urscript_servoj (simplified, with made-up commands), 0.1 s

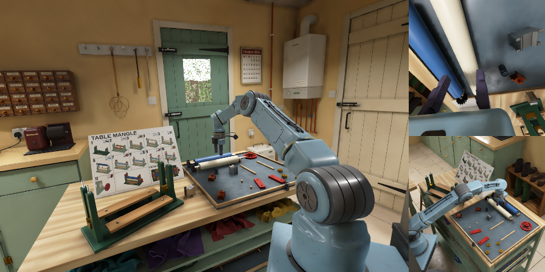R joints 56 60 18 54 -40 81 -111, 503 -515 960, 0 0 -100, -73 68 0, 51. Torso joints 551. Base. Camera 144 460 1291, 41 -89 -21, -91 -41 -6
servoj([0.9851, 1.0393, 0.3113, 0.9445, -0.6964, 1.4174, -1.9422])
rq_move(75)
set_torso([0.551])
set_base([0.000, 0.000, 0.0000])

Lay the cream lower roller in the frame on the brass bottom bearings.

servoj([0.9902, 1.0576, 0.3120, 0.9599, -0.6897, 1.3782, -1.9259])
